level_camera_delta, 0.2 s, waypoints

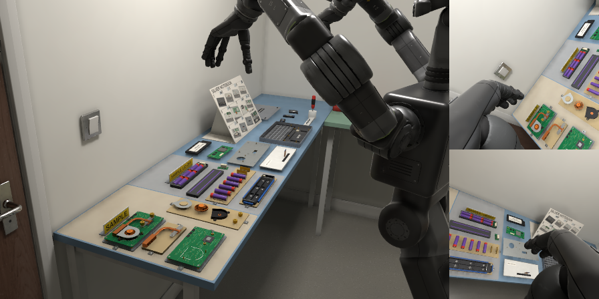R 295 174 1308, 0 100 0, -69 0 72, 96, tips 15 -12 123, 21 106 124, 4 106 125, -13 107 122, -28 104 102. L 23 178 1029, 0 100 0, 69 0 -72, 96, tips 15 12 123, 21 -106 124, 4 -106 125, -13 -107 122, -28 -104 102. Base. Camera 725, 1 37 93, 100 -3 0

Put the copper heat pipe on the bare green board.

R501499499500500500500 L501500499500500500500 B520487507
